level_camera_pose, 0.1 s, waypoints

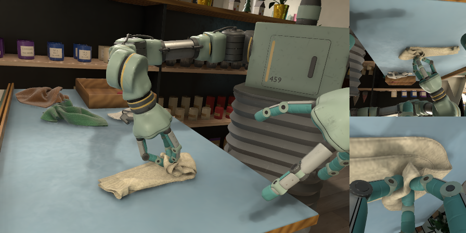R 14 288 602, 44 88 18, 82 -47 33, 6, tips 0 -14 146, 9 6 144, -8 5 144. L 198 168 394, -34 77 54, -53 32 -79, 142, tips 0 82 147, 71 -41 147, -71 -41 147. Base. Camera 320, 3 28 96, 99 -10 0
R504572400544588518582453533006t500500500i500500500m500500500 L550542348466577554447532421142t500500500i500500500m500500500 B500500500

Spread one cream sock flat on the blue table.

R504572400541589517583455533000t500507497i494496497m507495496 L549542349
